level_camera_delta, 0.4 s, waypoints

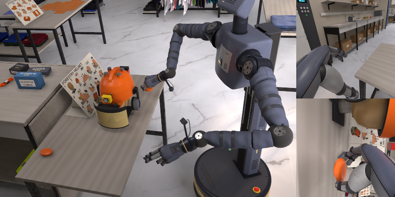R -100 1090 1664, -34 71 62, -90 -7 -42, 50, tips 15 12 125, 24 80 125, 6 75 125, -10 41 62, -22 39 56. L -55 965 896, -63 74 25, 70 40 59, 88, tips 15 4 125, 24 -98 126, 7 -99 125, -10 -40 66, -21 -39 59. Base. Camera 1163, -5 58 81, 100 9 0

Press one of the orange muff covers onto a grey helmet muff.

R520486469515444480485t500504500i500497500m500499500r500500500l500500500 L500500500500500500501t500501500i500500500m500500500r500500500l500500499 B500500500
